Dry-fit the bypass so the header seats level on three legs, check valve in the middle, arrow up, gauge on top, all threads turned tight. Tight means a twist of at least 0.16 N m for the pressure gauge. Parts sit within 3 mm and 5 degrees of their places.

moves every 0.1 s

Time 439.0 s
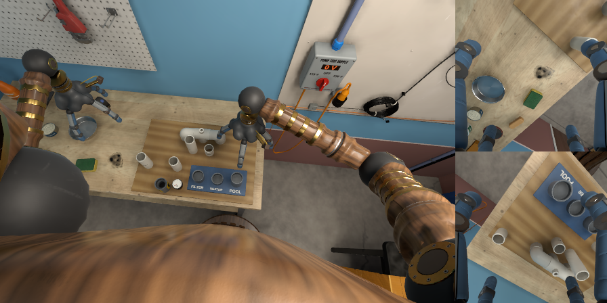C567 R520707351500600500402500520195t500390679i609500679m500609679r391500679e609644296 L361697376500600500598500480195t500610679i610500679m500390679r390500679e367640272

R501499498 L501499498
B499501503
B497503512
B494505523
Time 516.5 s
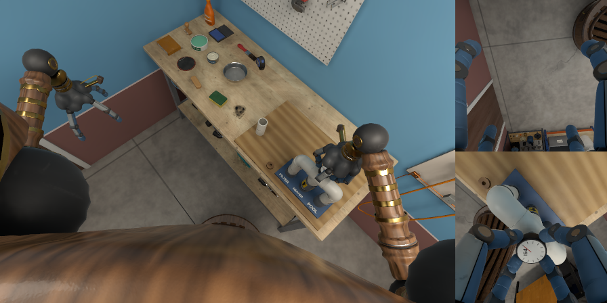C567 R597702316500600500561500421046t500468679i532499679m500534679r467499678e617658217 L361697376500600500598500480195t500610679i610500679m500390679r390500679e366640273

R501500499500510500500t500499500i502500500m500502500r499500500
Rt500498500i502501500m500503500r498500500
R501500499500500500500t500494500i506501500m500506500r494500500
Rt500493500m500504500r494500500
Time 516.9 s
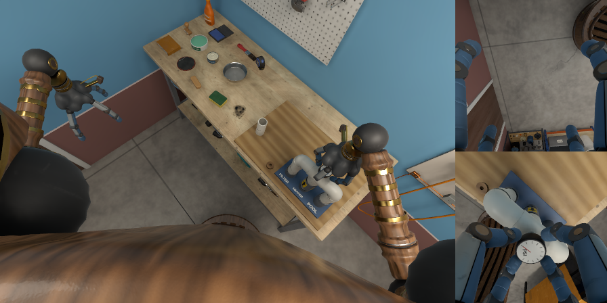C567 R597703317500600500558500419054t500464679i536500679m500538679r463499678e616658217 L361696376500600500598500480195t500610679i610500679m500390679r390500679e366640273

R500500498t500495500
R500500498500498500500i502500500m500501500r499500500
R501500499500483500500
R501500499500464500500
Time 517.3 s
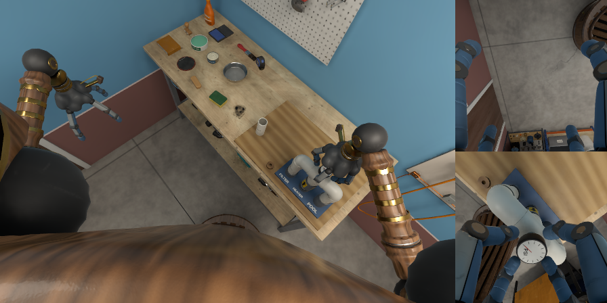C567 R597703317501600500572499431059t500460679i539500679m500539679r460499678e619657218 L361697377500600500598500480195t500610679i610500679m500390679r390500679e366640273

R502500498500454500500
R502499498500452501500e546467508
R501499499500451501500
R501499499500451501500
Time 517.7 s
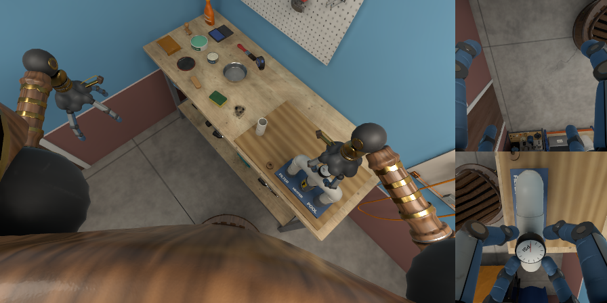C567 R597703317501600500599499488059t500460679i539500679m500540679r461499678e638643222 L361697377500600500598500480195t500610679i610500679m500390679r390500679e366640273

R500500498500452501500
R500500498500452501500
R501499499500452501500e533461519
R501499499500452501500
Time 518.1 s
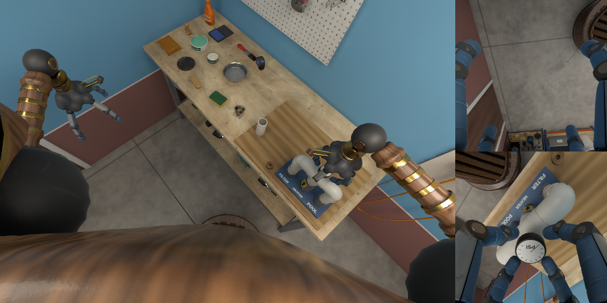C567 R597703317501600500581499559059t500460679i539500679m500540679r461499678e653627229 L361697376500600500598500480195t500610679i610500679m500390679r390500679e366640273

R501499499500452501500
R501499498500452501500
R501499498500452501500e521461526
R500500499500452501500
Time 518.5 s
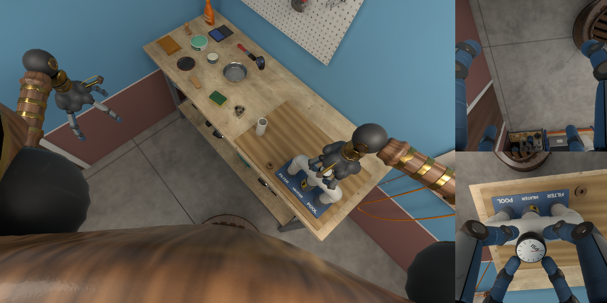C567 R597703316500600500511500599059t500460679i539500679m500540679r461499678e664610239 L361696376500600500598500480195t500610679i610500679m500390679r390500679e366640273

R500500499500452500500
R501499499500452500500
R500499498500452501500e509461530
R500499498500452501500
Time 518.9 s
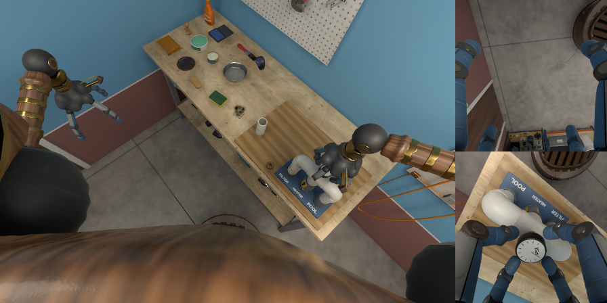C567 R597703316500600500441500580059t500460679i539500679m500540679r461499678e669593252 L361696376500600500598500480195t500610679i610500679m500390679r390500679e366640273

R501499499500452500500
R501499499500452500500
R501499499500452500500
R500499499500452500500e496464534
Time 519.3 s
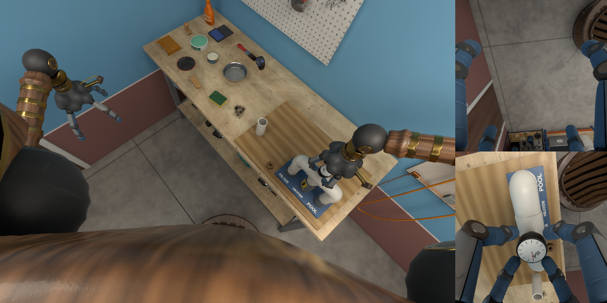C567 R597703316500600501402500519059t500460679i539500679m500540679r461499678e670578265 L360696376500600500598500480195t500610679i610500679m500390679r390500679e366640273

R500499498499452500500
R500499498499452500500
R500500499500452500500
R501500499500452500500e485469535
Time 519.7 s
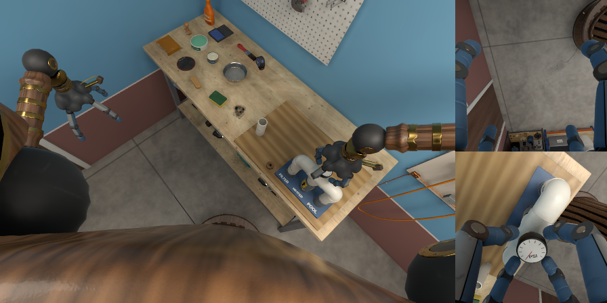C567 R597703316500600500410501456059t500460679i539500679m500540679r461499678e666563280 L361697376500600500598500480195t500610679i610500679m500390679r390500679e366640273

R501499498500452500500
R501499498500452500500t500502500i498500500m500499500
R500499498500453500500t500505500i495500500m500496500r504501500e482478528
R500499499499455500500t500505500i495500500e490489515
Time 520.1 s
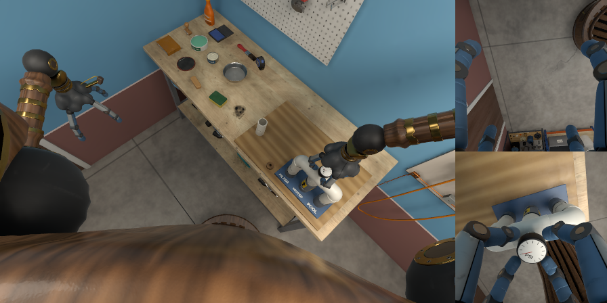C567 R597703316500600501463501407056t500462679i538500679m500538679r461500678e659552293 L361697376500600500598500480195t500610679i610500679m500390679r390500679e366640272

R501500498499468500500t500505500i495500500m500495500r504500500e497497505
R502500498500487500500t500505500i495500500m500495500r504500500
Rt500505500i494500500m500495500r504500500
Rt500502500i499500499m501500500r504500500
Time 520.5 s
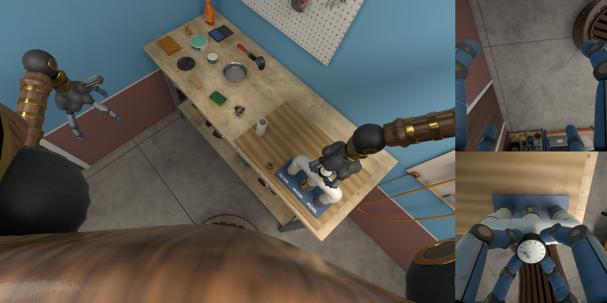C567 R597703316500600500491500400046t500468679i532500680m499534679r466500679e658551294 L360697376500600500598500480195t500610679i610500679m500390679r390500679e366640273

R500500499500515500500i498500499m501498499r501500500
R500500499500535500500t500505498i492500497m501492497r506500498
R501500498500545500500t500509496i485500494m499486494r511500495
R501500498501547500500t500511495i483501493m498483493r514500494
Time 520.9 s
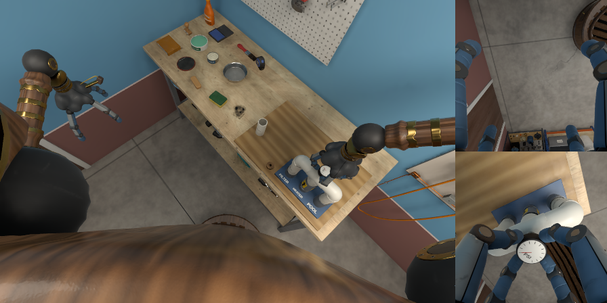C567 R597703316501600500443500418044t500470679i531499679m500533679r468500678e663558285 L361697376500600500598500480195t500610679i610500679m500390679r390500679e366640272

R501500498501548500500
R500499498501548500500
R500500499500547500500r513500494
R500500499500547500500
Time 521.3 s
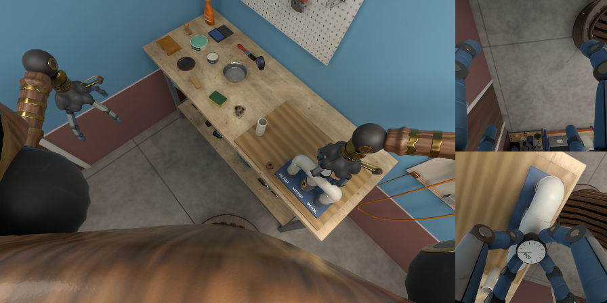C567 R597703316500600499403500477044t500470679i531499679m500533679r468500678e669573271 L360697376500600500598500480195t500610679i610500679m500390679r390500679e366640273

R500500499501547500500
R500500499501547500500
R500500499501547500500
R500500499501547500500e496534474
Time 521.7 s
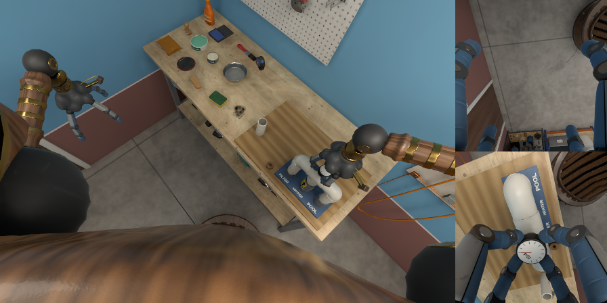C567 R597703316500600500408500540043t500470679i531499679m500533679r468500678e670589256 L360697376500600500598500480195t500610679i610500679m500390679r390500679e366640273

R500500499500547500500
R500500500500547500500
R500500500500548499500i485502493
R500500499501548499500
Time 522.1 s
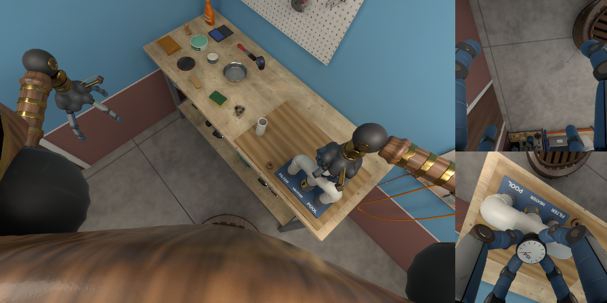C567 R597703316500600499466501594043t500470679i531499679m500533679r468500678e666604244 L361697376500600500598500480195t500610679i610500679m500390679r390500679e366640273

R501500499501547499500
R501500499501547500500
R500500499500547500500
R500500499500547499500e477536482
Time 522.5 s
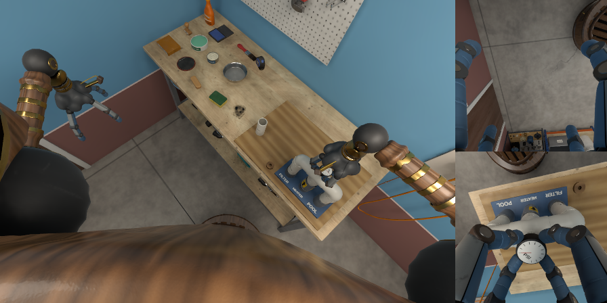C567 R597703317499600500537501593043t500470679i531500679m499533679r468500678e658621232 L361697376500600500598500480195t500610679i610500679m500390679r390500679e366640273

R500500499500547499500
R501500499501547499500i486502494r514501494
R501500499501547500500
R501500498500547500500
